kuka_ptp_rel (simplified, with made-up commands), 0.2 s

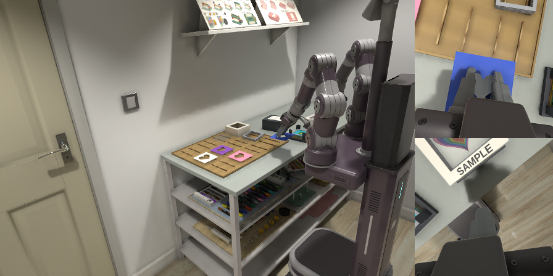R joints 43 -9 21 124 3 38 -16, 270 -373 915, 9 -5 -99, -48 -88 0, 0. L joints -39 -19 41 120 -60 23 98, 358 40 904, 53 0 -85, 7 -100 4, 27. Torso joints 580. Base. Camera -432 1190 1445, 72 -58 -37, -65 -75 -8

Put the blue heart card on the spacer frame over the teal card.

R: PTP_REL {A1 0.01, A2 0.08, A3 0.15, A4 0.06, A5 0.02, A6 -0.30, A7 -0.03}
L: PTP_REL {A1 -7.32, A2 -0.11, A3 -0.45, A4 2.08, A5 -7.31, A6 4.29, A7 13.34}
L: GRIP(28.3)
SET_torso({t1 1.4})
